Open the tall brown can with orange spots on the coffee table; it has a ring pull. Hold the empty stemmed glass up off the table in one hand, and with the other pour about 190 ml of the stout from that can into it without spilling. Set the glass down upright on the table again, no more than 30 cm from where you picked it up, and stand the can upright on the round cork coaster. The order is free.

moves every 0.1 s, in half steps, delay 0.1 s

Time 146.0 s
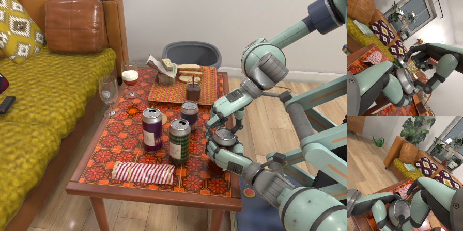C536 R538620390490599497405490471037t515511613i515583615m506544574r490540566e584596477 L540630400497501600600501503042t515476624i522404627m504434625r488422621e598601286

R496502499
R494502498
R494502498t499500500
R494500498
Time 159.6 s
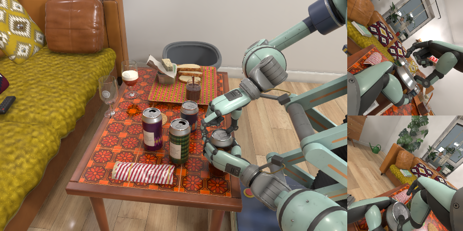C536 R534619389478597493407477470038t515510613i515583615m506544574r490540566e586598479 L538631399497501600600504503042t516474623i521401625m504433625r488422621e597600286

R500498500497502509500t501507499
R497496501496502518500
R497496501495500521500 Lt498494499i501507502m500503500
R498494499493500521500
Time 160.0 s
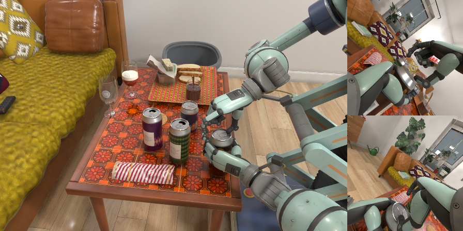C536 R534618390472596492409471471039t515510613i515583615m506544574r490540566e587599479 L538631399497501600600504503042t516474623i521401625m504433625r488422621e597601286

R498494499492500523500t500508498
R498494499494500523500t500509498
R498494499495502521500
R498494499493502519500t500509498
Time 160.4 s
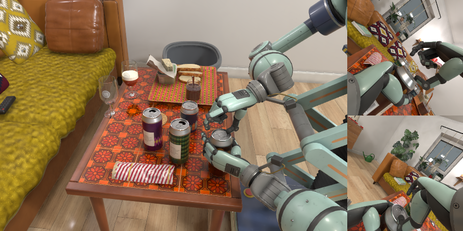C536 R534616390458590487414456473038t515510613i515583615m506544574r490540566e593602482 L538631399497501600600504503043t516474623i521400625m504433625r488422621e597600286

R496496499495500515500
hold
R494498500
hold
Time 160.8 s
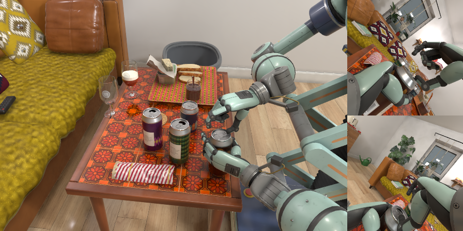C536 R534616389454587485417451474037t515511613i515583615m506544574r490540566e595603483 L538631399497501600600504503043t516474623i521400625m504433625r488422621e597600286

hold
hold
hold
Rt502505502
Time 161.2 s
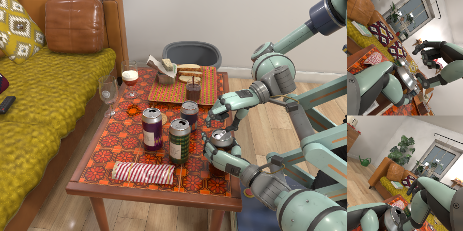C536 R534615390453587485417451474033t514515611i515583615m506544574r490540566e594603483 L539631399497501600600504503042t516475623i521401626m504434625r488422621e597600286

Rt502502503
Rt501500502
Rt501500501
R506498502t500499501
